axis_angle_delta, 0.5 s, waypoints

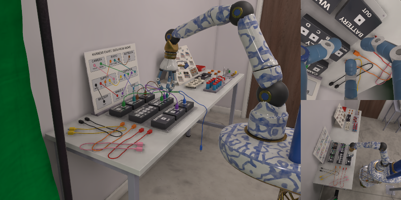R 547 -54 1002, 6 7 -100, -22 97 6, 31, tips 0 -24 146, 20 12 147, -20 12 147. Base. Camera -9 1022 1375, 49 -80 -34, -85 -52 0

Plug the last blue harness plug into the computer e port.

position: -8.1 -17.5 0.5; rotation: 0.21 -0.30 -0.93 24.0; gripper: 3.1; thumb: 0.0 0.0 0.1; index: 0.0 0.0 0.0; middle: 0.0 0.0 0.0
base: 0.0 0.0 0.0
